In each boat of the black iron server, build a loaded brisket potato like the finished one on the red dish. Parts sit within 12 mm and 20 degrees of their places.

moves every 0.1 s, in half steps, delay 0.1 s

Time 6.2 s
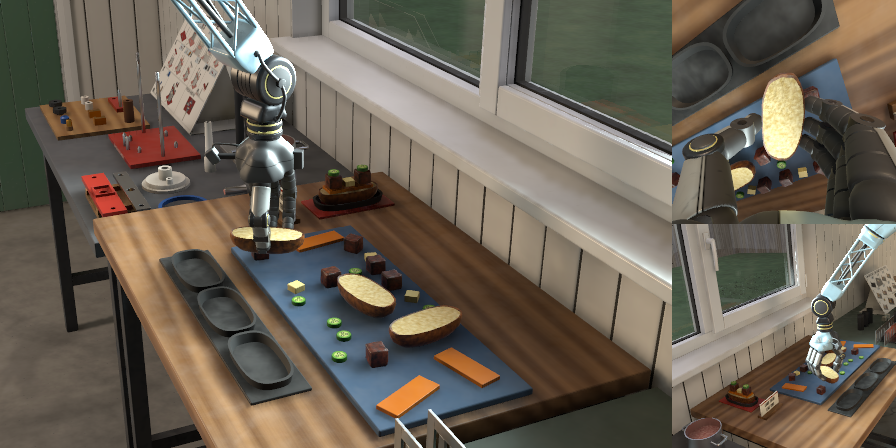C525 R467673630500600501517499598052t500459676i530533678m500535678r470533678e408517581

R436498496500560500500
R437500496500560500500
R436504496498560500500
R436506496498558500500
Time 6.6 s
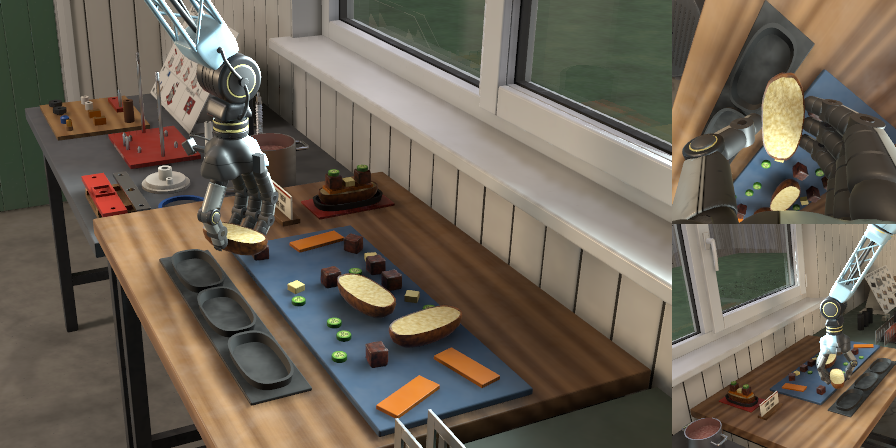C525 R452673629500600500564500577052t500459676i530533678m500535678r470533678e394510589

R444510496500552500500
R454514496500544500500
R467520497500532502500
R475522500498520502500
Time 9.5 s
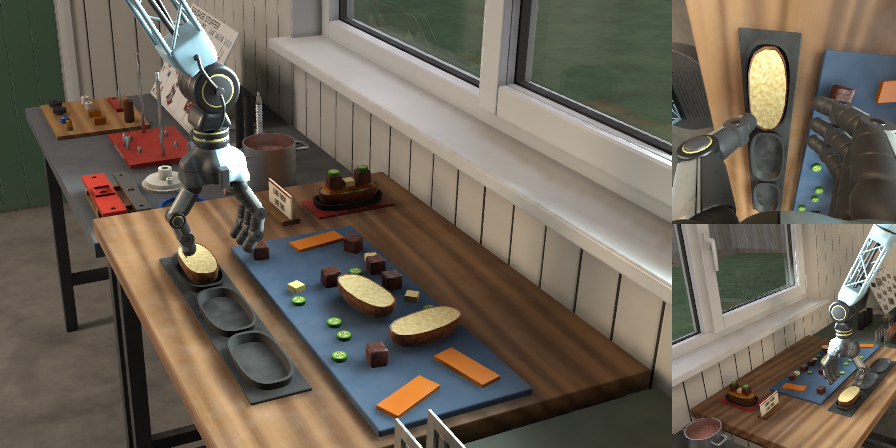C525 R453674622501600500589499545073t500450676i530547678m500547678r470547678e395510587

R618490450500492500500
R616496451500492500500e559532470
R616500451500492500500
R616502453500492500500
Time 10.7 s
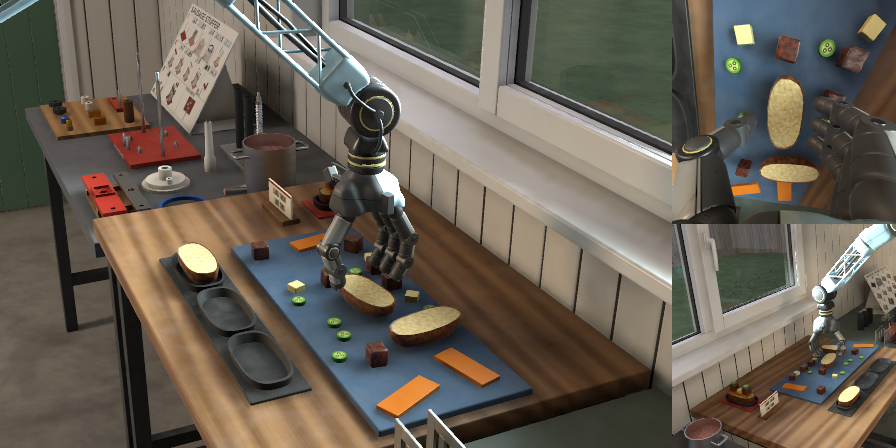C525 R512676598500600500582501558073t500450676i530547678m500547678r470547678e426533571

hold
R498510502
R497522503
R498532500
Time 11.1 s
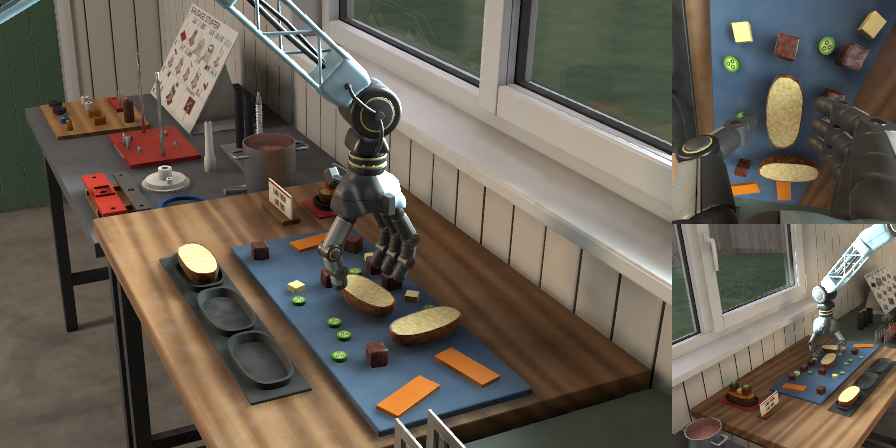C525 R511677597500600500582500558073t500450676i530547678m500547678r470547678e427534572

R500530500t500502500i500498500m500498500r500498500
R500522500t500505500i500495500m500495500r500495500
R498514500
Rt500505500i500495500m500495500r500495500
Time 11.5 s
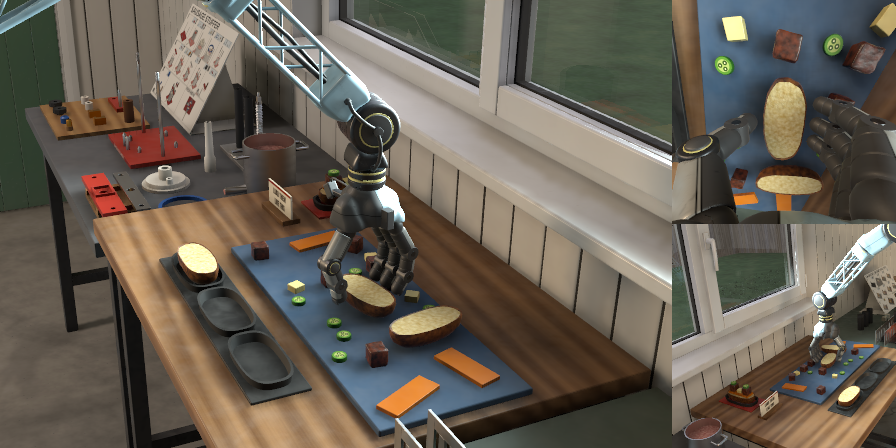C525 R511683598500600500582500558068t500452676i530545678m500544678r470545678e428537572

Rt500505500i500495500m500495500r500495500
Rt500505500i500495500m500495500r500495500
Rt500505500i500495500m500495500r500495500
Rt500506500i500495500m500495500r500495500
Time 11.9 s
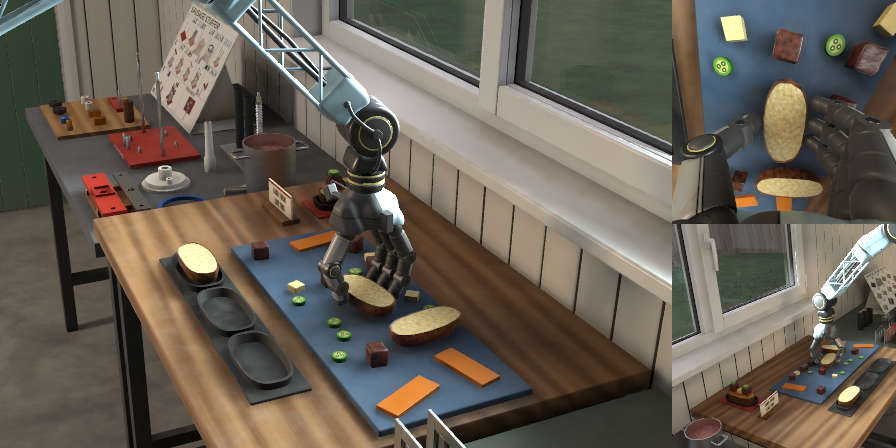C525 R511684598500600500582500558059t500457676i530540678m500540678r470540678e428537572

Rt500506500i500495500m500501500r500495500
Rt500501500i500495500r500495500
Ri500495500r500500499
Rt500504499i500499500m500498500r500499500
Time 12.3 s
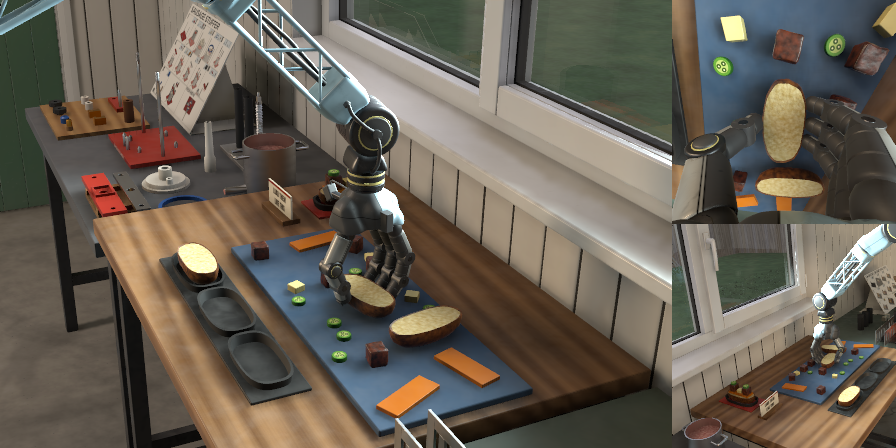C525 R511683598500600500582500558055t500460676i530535678m500539678r470536678e428537572

Rt500507498i500499499m500496499r500498499
R500498500m500496500
R500488500t500506499r500497499
R498472498502502500500i500497499
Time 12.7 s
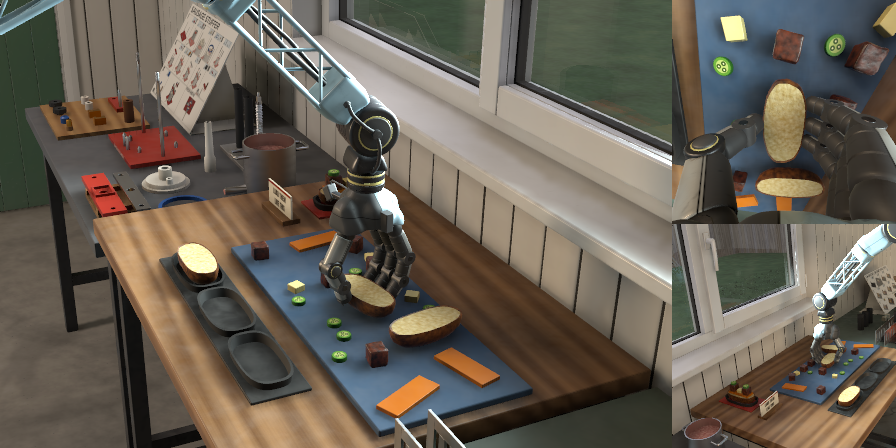C525 R511683598500600500582500558052t500462676i530535678m500537678r470536678e428537572

R479456497i500497500
R454450496500504500500
R421458496498508500500
R394472494498510500500
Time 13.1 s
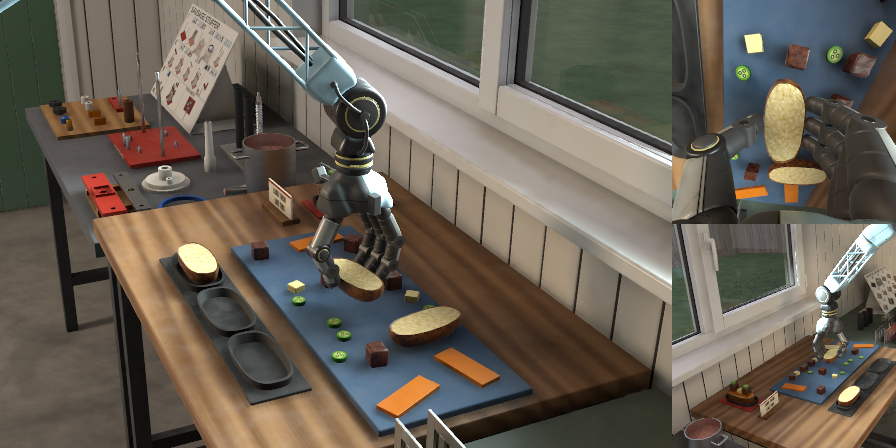C525 R504674597501600500583499555052t500462676i530535678m500537678r470536678e424529571

R381488490500510500500
R378498489500510502500e443442511
R380508488498510502500e448454514
R383514492498510502500e455462510
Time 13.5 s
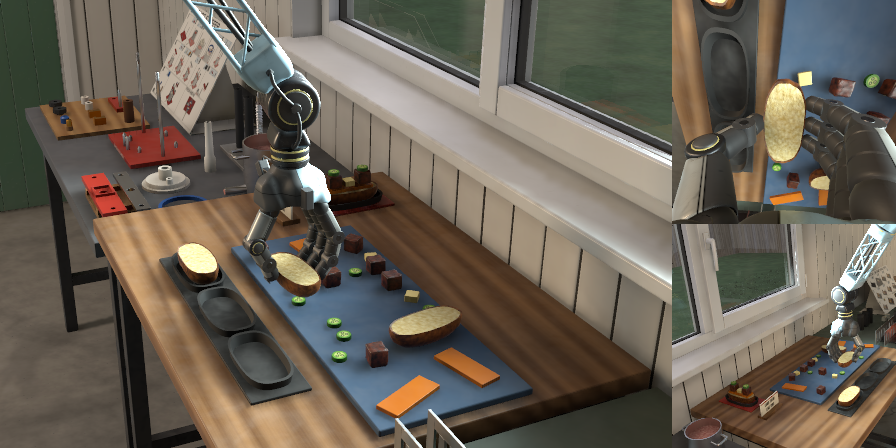C525 R476673595501600500588499548052t500462676i530535678m500537678r470536678e408511573

R395518491500510502500e465472508
R412518493500508502500e473482508
R436518496498506502500
R458518497
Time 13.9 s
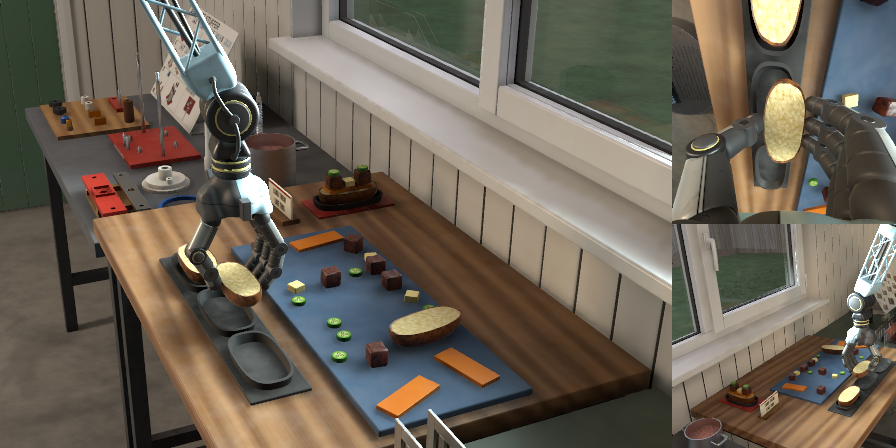C525 R456677593501600500591499542051t500462676i530535678m500537678r470536678e402506575

R479512497
hold
R500498500
hold
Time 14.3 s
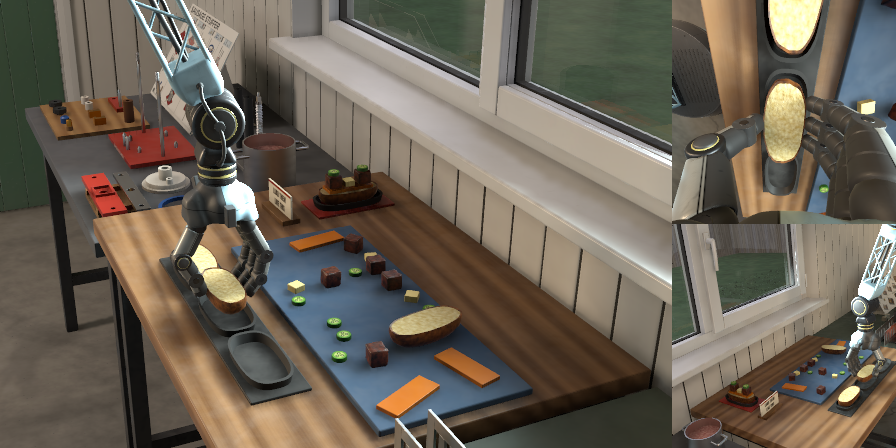C525 R453678593500600500591500542051t500462676i530535678m500537678r470536678e402507575

hold
R502506500500502500500
R502516502
R502524502
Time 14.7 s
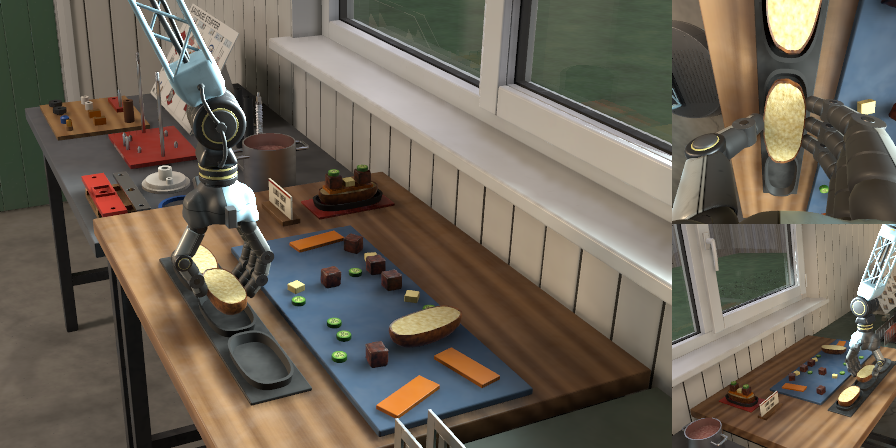C525 R454680593500600500591500541051t500462676i530535678m500537678r470536678e402507575

R502528502t500503500r500498500
R502520500t500501500i500499500m500499500r500499500
R500510500t500499500i500501500m500501500r500501500
R500502500
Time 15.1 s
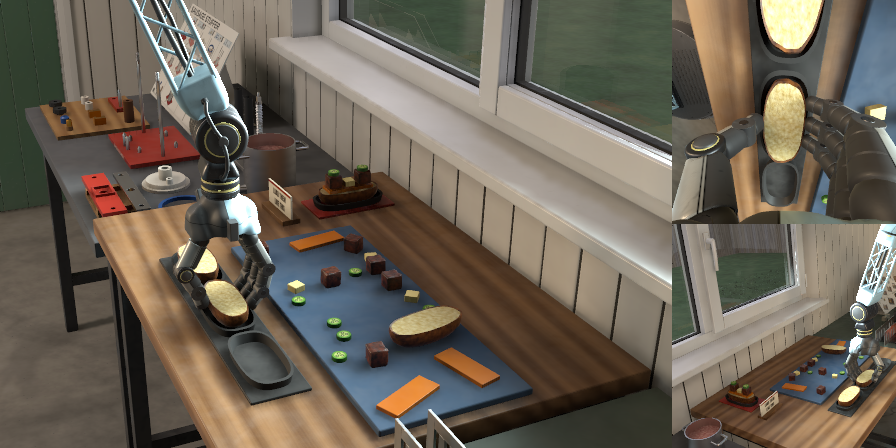C525 R454685593500600500591500541053t500461676i530535678m500537678r470536678e405511577

Rt500499500i500502500m500502500r500502500
hold
Rt500497500i500504500m500504500r500503500
Rt500493500i500509500m500507500r500507500
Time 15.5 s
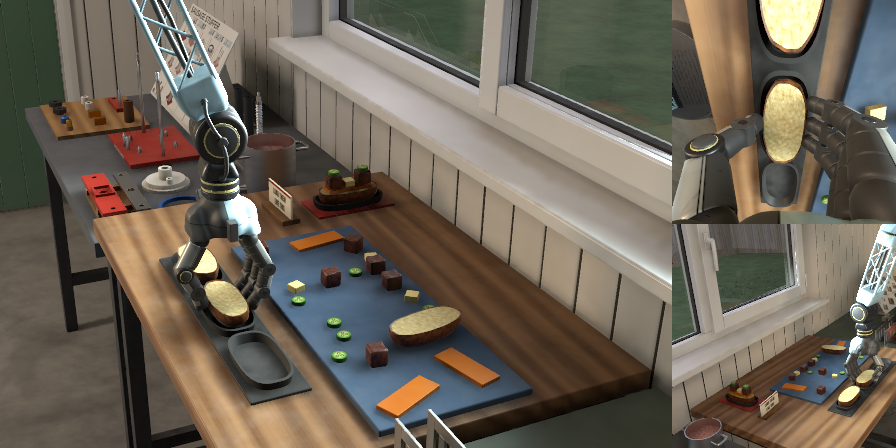C525 R454685593500600500591500541056t500460676i530537678m500539678r470538678e405511577

Rt500499500i500502500m500501500r500501500
R504486499500502500500t500498500i500503500m500502500r500502500
R508470498500504500500t500496500i500504500m500504500r500504500
R531464491500514500500t500493500i500507500m500506500r500507500
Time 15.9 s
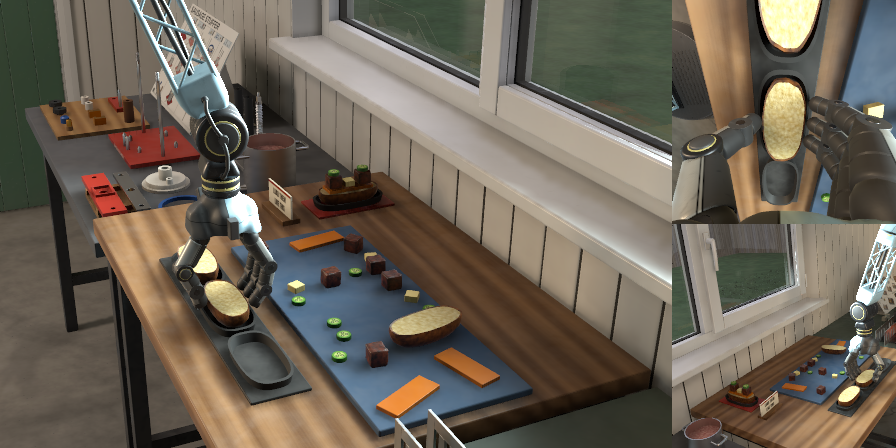C525 R455682593500600500592500540063t500456676i530542678m500543678r470542678e404509576

R558468483500528500500
R585474478500542500500m500502500
R601478475500550500500
R606484472500552500500
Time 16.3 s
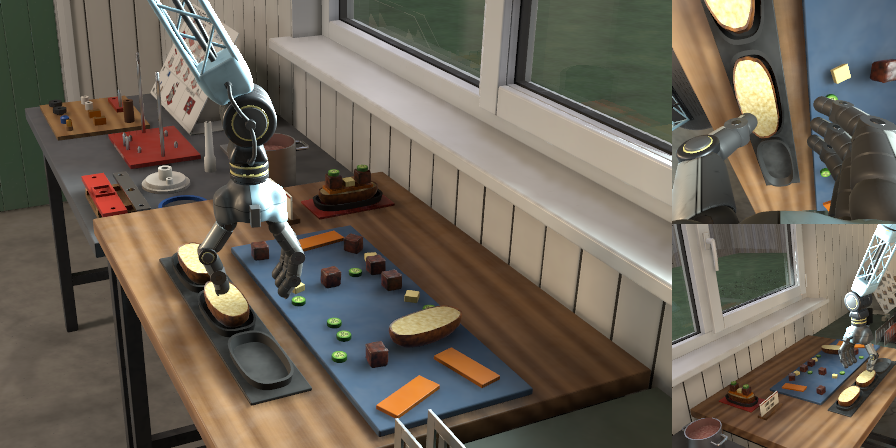C525 R469676589500600500598500517073t500451676i530547678m500547678r470547678e405510575

R610490471500554500500
R608492471500554498500
R609494473500554498500
R609496473500554498500
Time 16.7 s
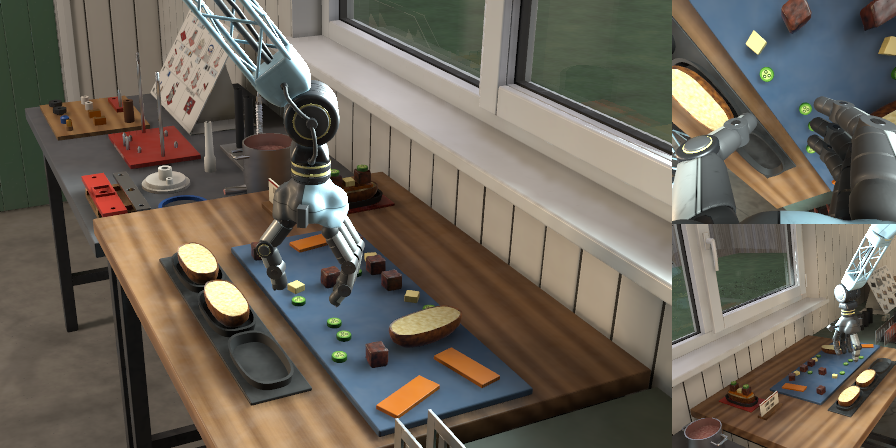C525 R495674582499600500596501471073t500450676i530547678m500547678r470547678e415521576

R610498471500552498500
R610498471500552498500
R608500471500554498500
R599504473500550498500
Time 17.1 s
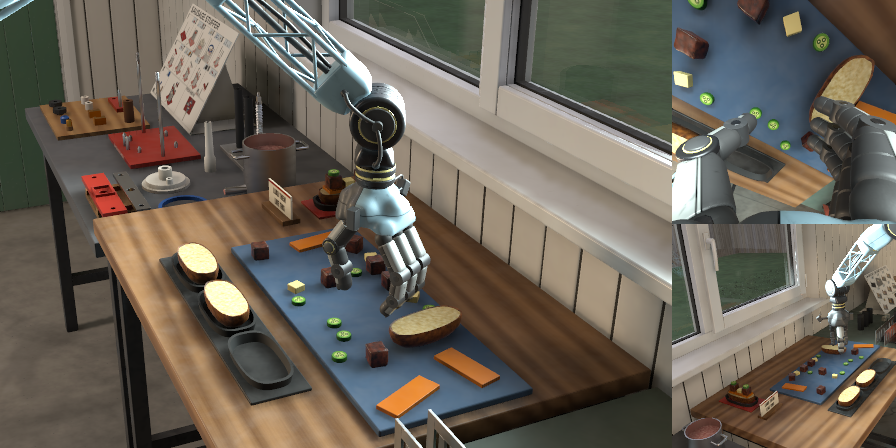C525 R520673576499600500576500436073t500450676i530547678m500547678r470547678e426537576

R585506478500542498500
R566508483502530498500
R546510487502522498500
R527508492500514498500
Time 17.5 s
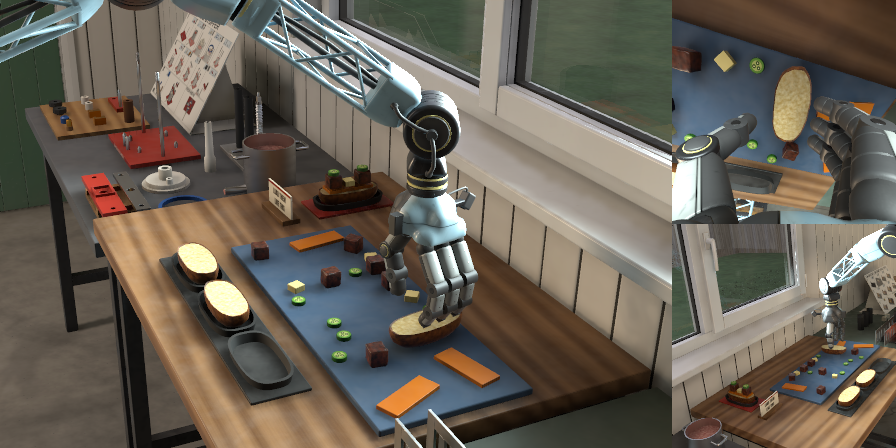C525 R535675572499600500558501418073t500450676i530547678m500547678r470547678e434550573

R508502498500504498500
R500498502
hold
hold
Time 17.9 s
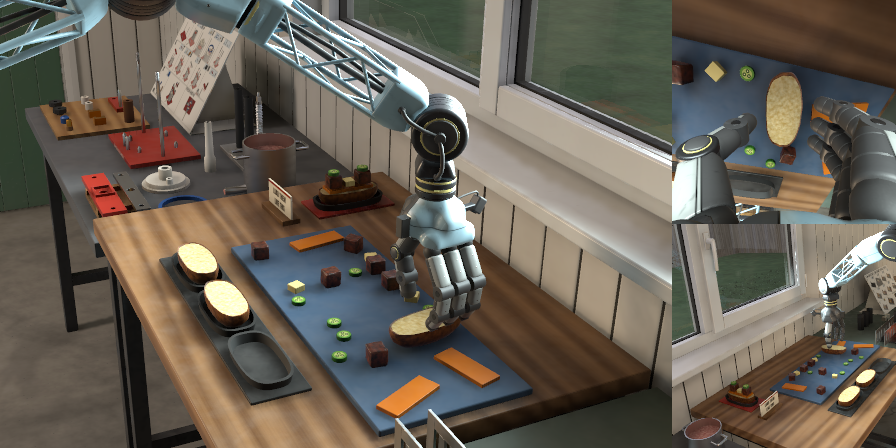C525 R536676572500600500556500417073t500450676i530547678m500547678r470547678e434551573

R500510500
R498520498
R498528498
R498532498t500501500i500499500m500499500r500499500e504520507
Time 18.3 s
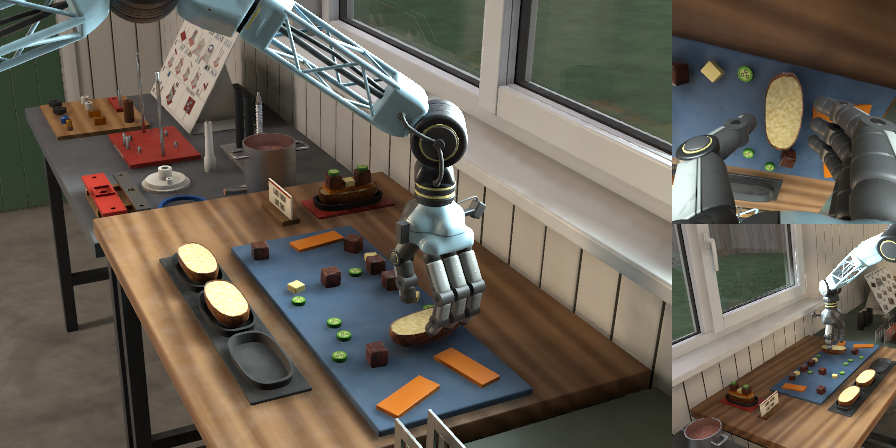C525 R535679572500600500556500417073t500450676i530547678m500547678r470547678e435552573

R500526498t500504500i500496500m500496500r500496500
R500518502t500505500i500495500m500495500r500495500
Rt500505500i500495500m500495500r500495500
Rt500505500i500495500m500495500r500495500
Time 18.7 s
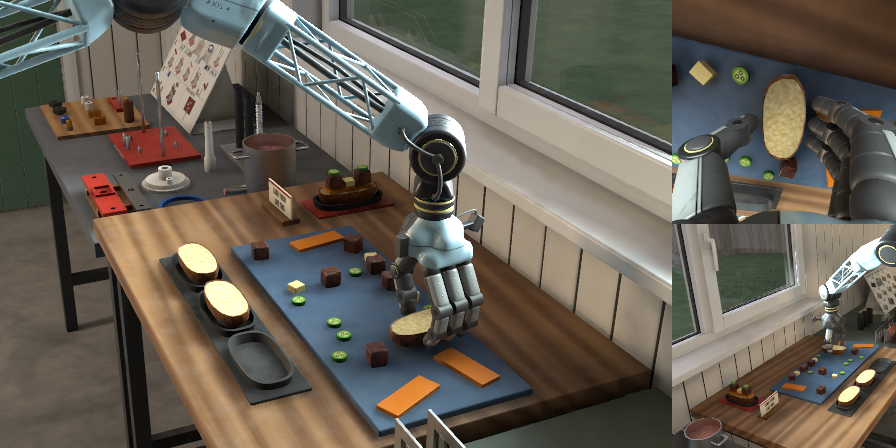C525 R535683572500600500556500417067t500453676i530544678m500544678r470544678e435555573

Rt500505500i500495500m500495500r500495500
R500500498t500505500i500495500m500495500r500495500
Rt500505500i500495500m500495500r500495500
R500500500t500505500i500495500m500495500r500495500
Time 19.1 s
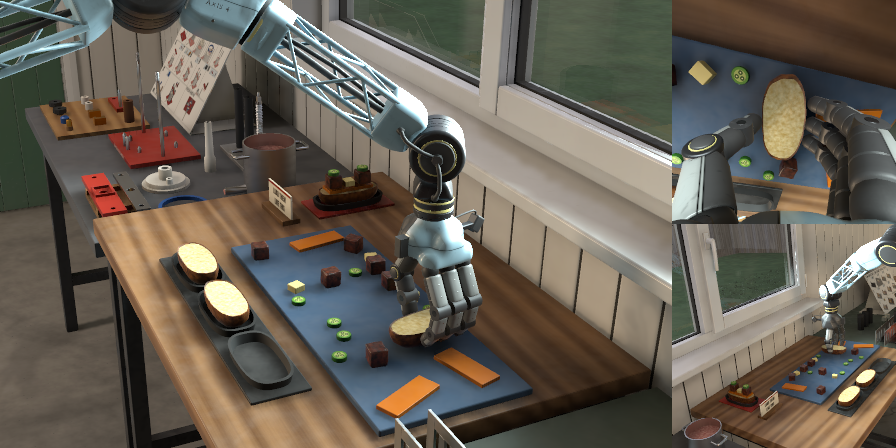C525 R535683571500600500556500417057t500458676i530539678m500539678r470539678e435555573

Rt500500499i500494500m500499500r500495500
Ri500494500r500495500
Rt500503500i500499500m500499500r500499500
Rt500507499i500500499m500497499
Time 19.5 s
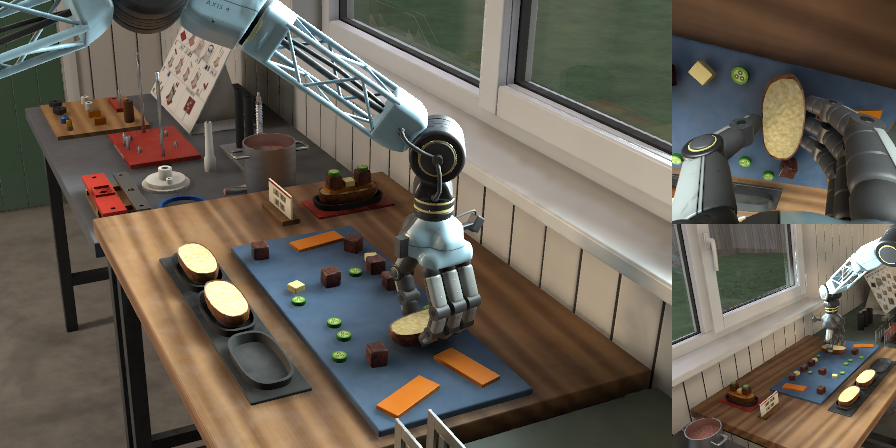C525 R535684572500600500556500417056t500458676i530534679m500537678r470534678e435555573

Rt500509499
R500490500i500499499r500499499
R500478498t500506499i500497499
R487462495500492500500m500496499r500497499
R468450493500480500500
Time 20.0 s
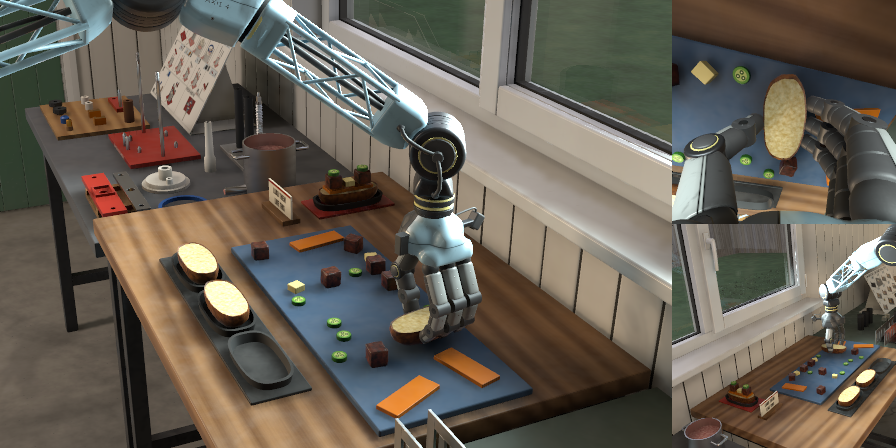C525 R535681571500600500557500418052t500461676i530535678m500537678r470535678e434551573

R444452486500466500500
R422464481500452500500
R410476475500444502500
R408484476500442502500
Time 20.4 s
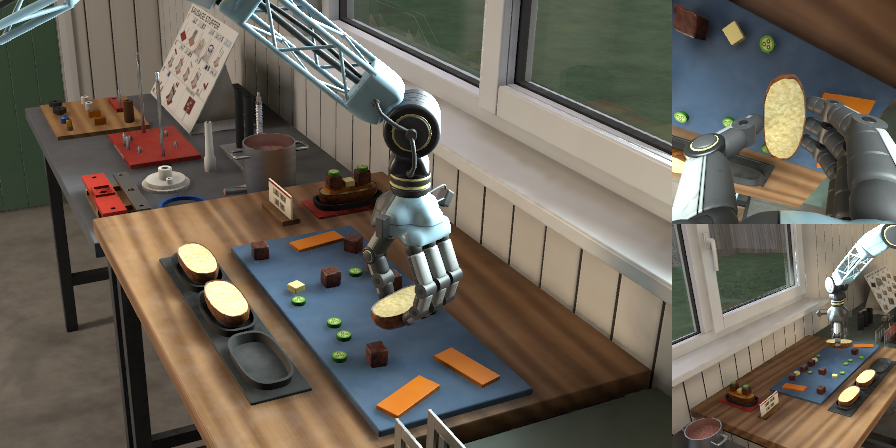C525 R524673569501600500575499434052t500461676i530535678m500537678r470535678e428537572

R410492475500442502500
R411496477500444502500
R411500477500444502500
R410504475498442500500
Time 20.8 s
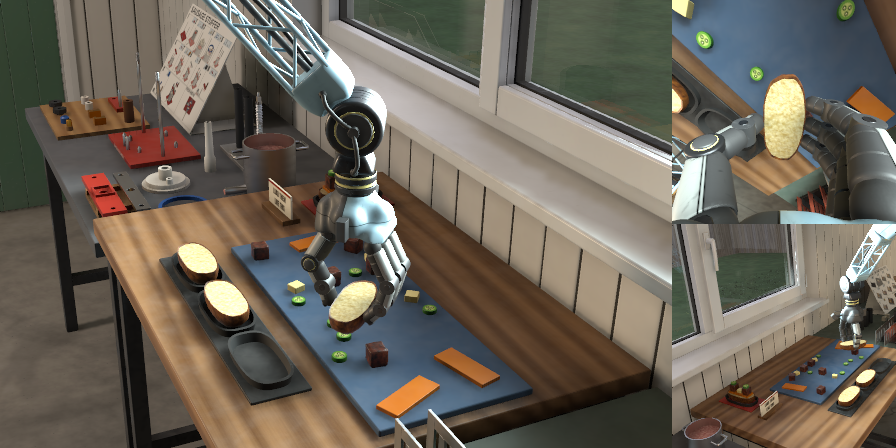C525 R502671563501600501597499477052t500461676i530535678m500537678r470535678e419517564

R410508475498442500500
R411512477500444502500
R417516478500450502500
R430520481500456502500
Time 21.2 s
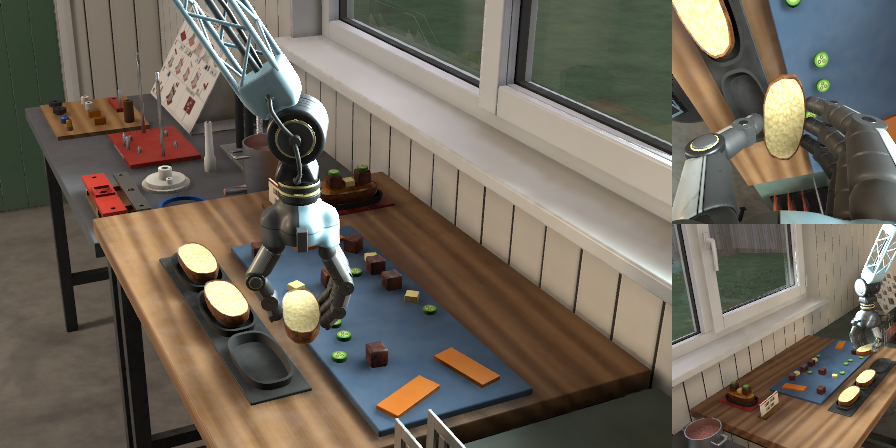C525 R485672559501600500599499515052t500461676i530535678m500537678r470535678e415510557

R448524487500466502500
R465526492498478502500
R480518494498488502500
hold
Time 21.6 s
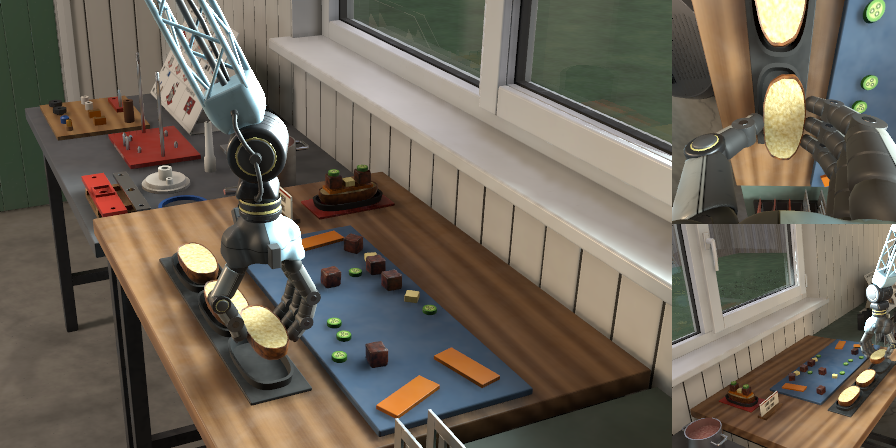C525 R472678555500600500591500542052t500461676i530535678m500537678r470535678e415508552

hold
hold
R500508502500502500500
R498516500
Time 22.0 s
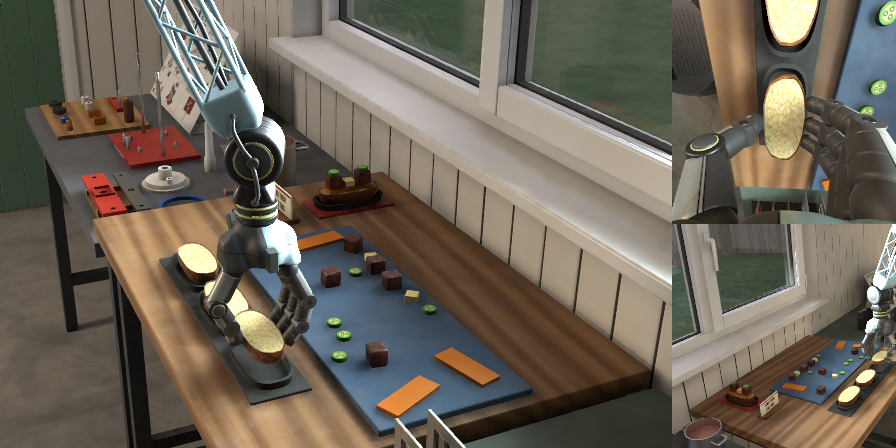C525 R472679555500600500591500542052t500461676i530535678m500537678r470535678e416508552

R500526500
R500530500t500503499i500498500m500498500r500499500
R500522500t500501500i500499500m500499500
R500508500t500499500i500501500m500501500r500501500
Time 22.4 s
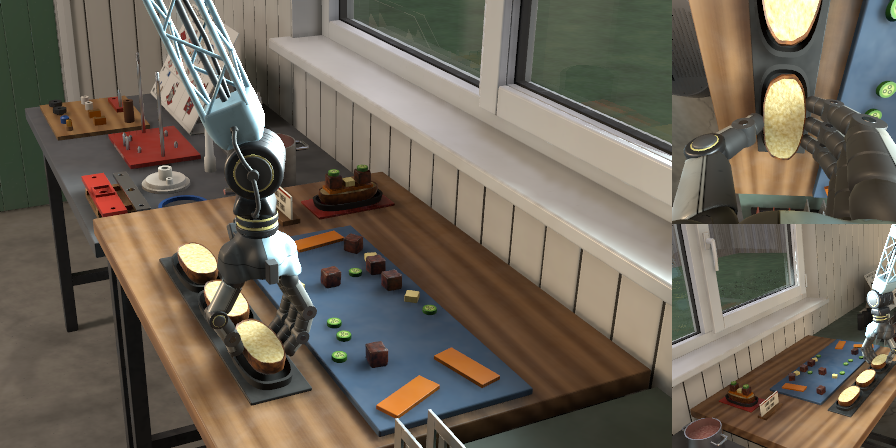C525 R472684555500600500591500542052t500461676i530535678m500537678r470535678e418511552

hold
R498502500t500499500i500501500m500501500r500501500
Rt500499500i500501500m500501500r500502500
Rt500497500i500503500m500503500r500503500
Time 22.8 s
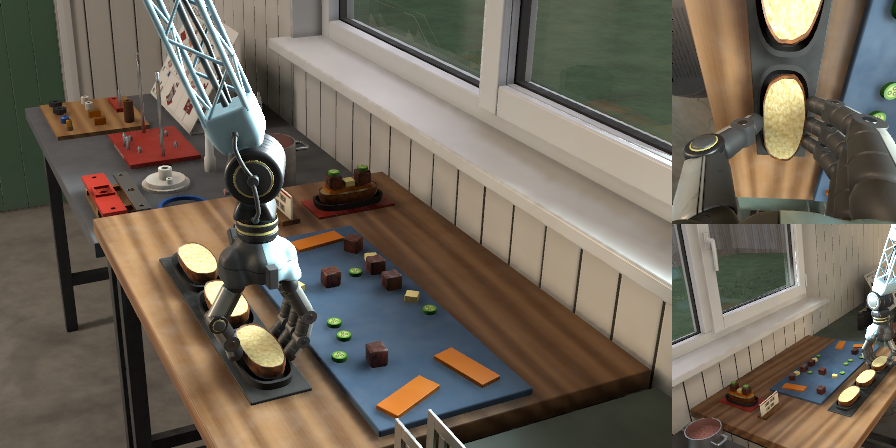C525 R471685555500600500591500542055t500459676i530536678m500538678r470536678e419512552

R500500500t500493500i500508500m500507500r500508500
hold
R500488500t500496500m500504500
R500474500e482482502
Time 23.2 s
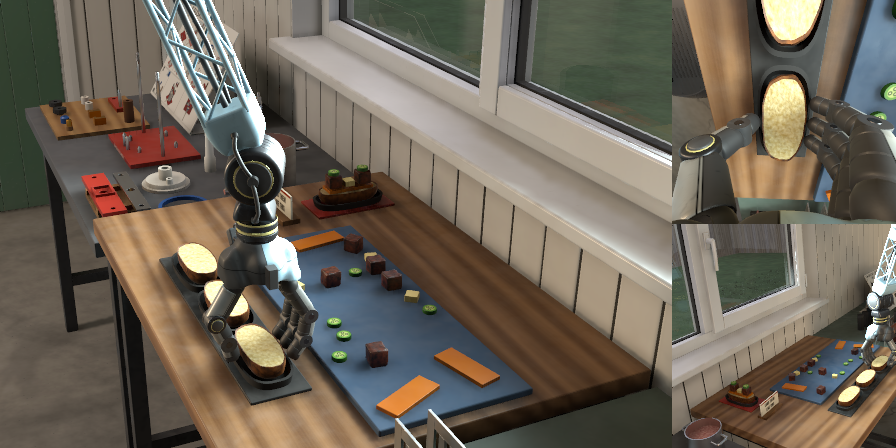C525 R471684555500600500591500542067t500454676i530543678m500544678r470543678e419511552

R500462500e476476503
R500460500e475474500
R500472498e483480498
R500488498e492492500
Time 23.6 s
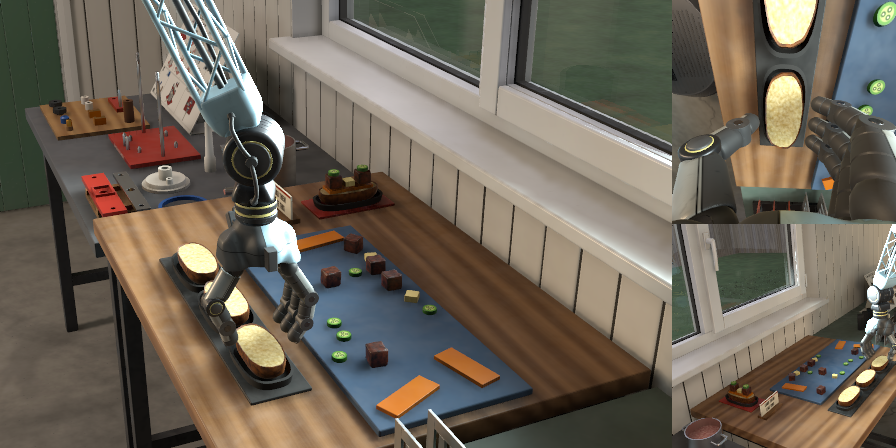C525 R471677555500600500591500542067t500454676i530544678m500544678r470544678e414506552

R500498500e498498502
Re500500502
hold
hold
hold
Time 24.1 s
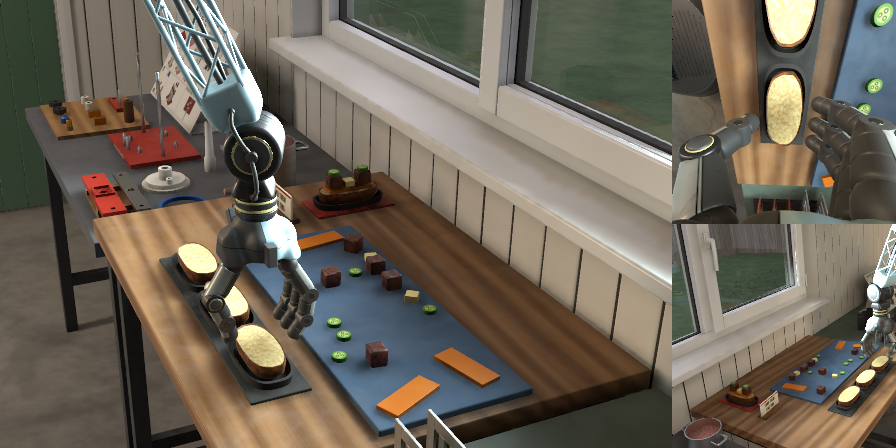C525 R471676555500600500591500542067t500454676i530544678m500544678r470544678e414506553

Rt500496501i500508502m500504501r500508502
Rt500483504i500531502m500517503r500531502
Rt500470504i500559492m500533503r500559492
Rt500461500i500562484m500535501r500562484
Rt500467496i500543484m500530497r500543484
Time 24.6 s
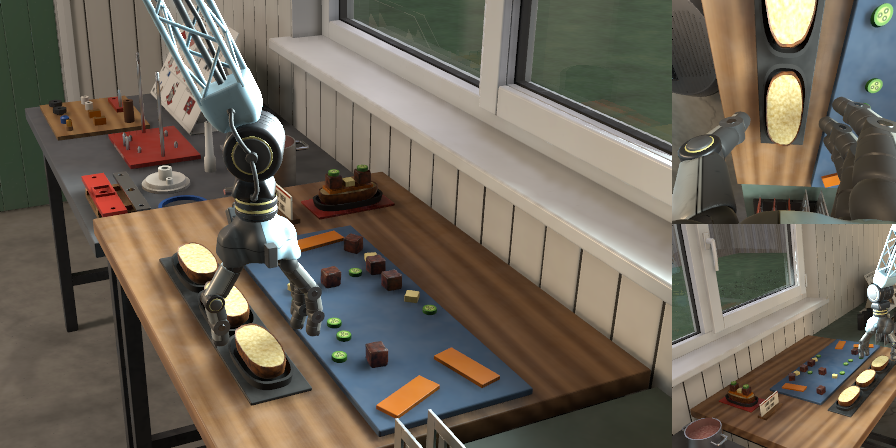C525 R471676555500600500591500542122t500428680i530596674m500574682r470597674e414506553

Rt500480496i500523487r500525485
Ri500512491r500514489
Rt500495498i500510492
Rt500499499
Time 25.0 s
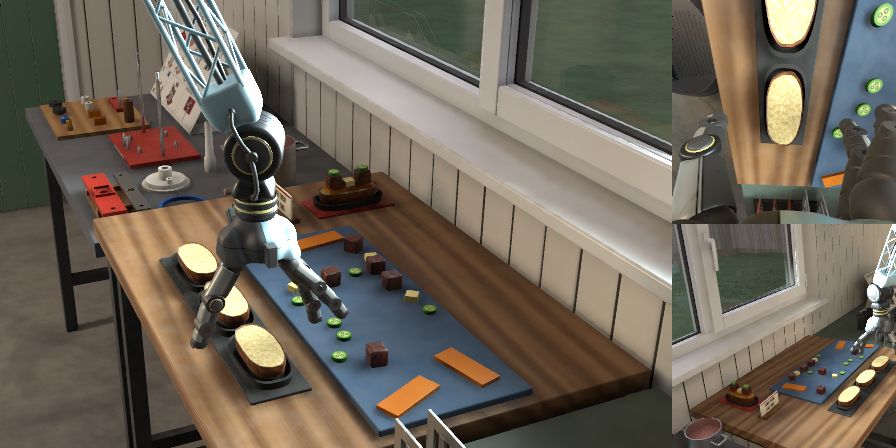C525 R471676555500600500591500542152t500408676i530621660m500590678r470623658e414506553

R507500496500494500500t500503500m500496500
R517500492500482500500t500507500m500493500
R529500485502468500500t500509500m500490500
R540500478502458500500t500511499m500490499
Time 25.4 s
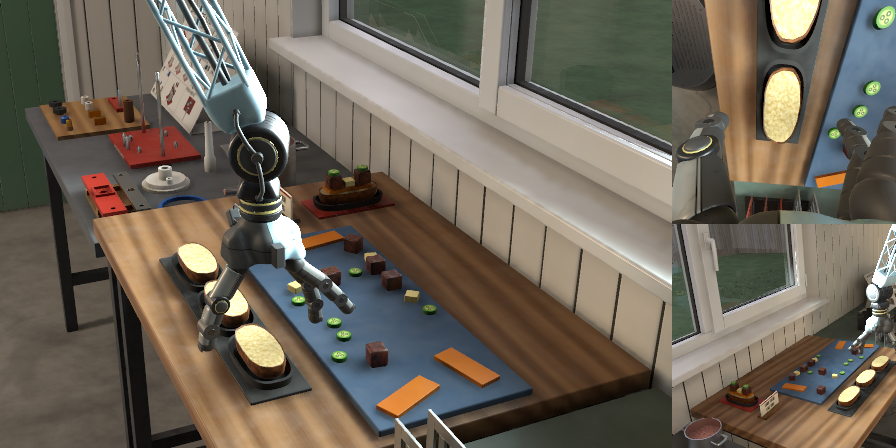C525 R474677554500600500587500550148t500413677i530625657m500584679r470624657e415507551

R550500474502448500500t500509499m500490499
R555500473500440500500t500508499m500490499
R559500470500438498500t500506500m500490500
R559502470502438498500t500506500m500489500
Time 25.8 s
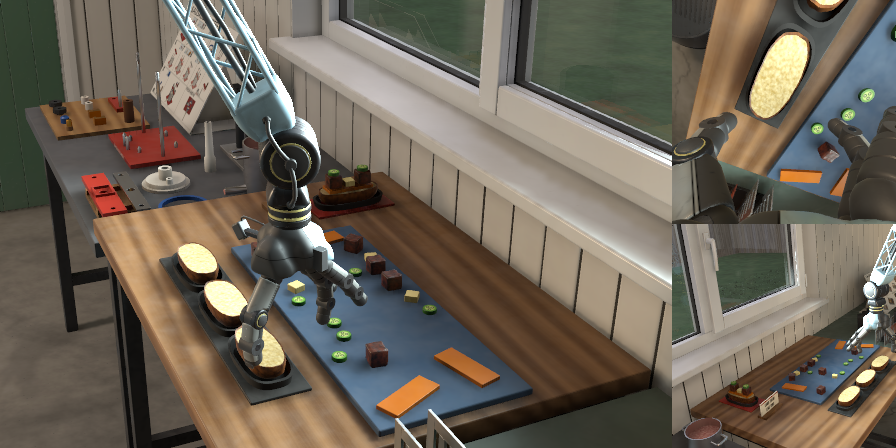C525 R487677548500600500554500584121t500425676i530625657m500570678r470624657e422511539

R559500470502438500500t500507500m500489500
R559500470502436500500t500508500m500488500
R559502470502436500500t500508500m500488500
R559502470502438500500t500508500m500488500
